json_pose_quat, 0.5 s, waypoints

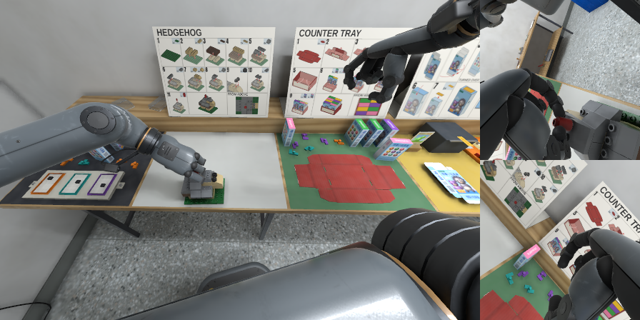R 399 -378 304, -1 -1 -100, 100 1 -1, 23, tips 17 19 108, 26 74 109, 6 44 74, -13 40 66. L 405 33 115, 21 -37 -90, 70 70 -13, 3, tips 16 -31 107, 25 -57 109, 6 -45 64, -14 -43 56. Head -14 51. Camera 124 -19 493, 61 -15 -77, -24 -97 0
{"right": {"position": [0.399, -0.378, 0.304], "rotation": [0.000, -0.704, -0.711, 0.004], "gripper": 0.023, "thumb": [0.017, 0.019, 0.108], "index": [0.026, 0.074, 0.109], "middle": [0.006, 0.044, 0.074], "ring": [-0.013, 0.040, 0.066]}, "left": {"position": [0.405, 0.033, 0.115], "rotation": [0.170, 0.358, 0.908, -0.139], "gripper": 0.003, "thumb": [0.016, -0.031, 0.107], "index": [0.025, -0.057, 0.109], "middle": [0.006, -0.045, 0.064], "ring": [-0.014, -0.043, 0.056]}, "head": [-0.246, 0.884]}

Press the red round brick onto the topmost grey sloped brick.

{"right": {"gripper": 0.024, "thumb": [0.018, 0.019, 0.108], "middle": [0.006, 0.043, 0.074], "ring": [-0.013, 0.041, 0.066]}, "left": {"position": [0.406, 0.036, 0.115], "gripper": 0.000, "thumb": [0.021, -0.049, 0.099], "index": [0.024, -0.040, 0.097], "middle": [0.006, -0.045, 0.063], "ring": [-0.013, -0.043, 0.056]}}
